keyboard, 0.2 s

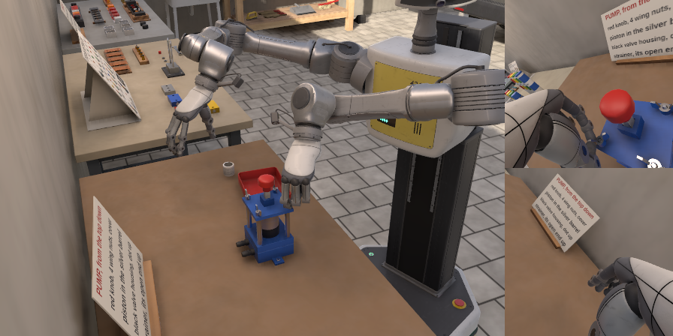R -181 611 1190, 0 100 0, -75 0 -66, 104, tips 9 -10 133, 25 112 135, 7 113 135, -11 113 131. L 63 642 925, 0 100 0, 30 0 95, 0, tips 19 -44 121, 24 -57 123, 7 -47 77, -11 -44 69. Camera 785, -2 51 86, 100 5 0

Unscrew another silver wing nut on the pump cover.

L> r2 w2 q7 middle 0 0 -2 ring 0 0 -3
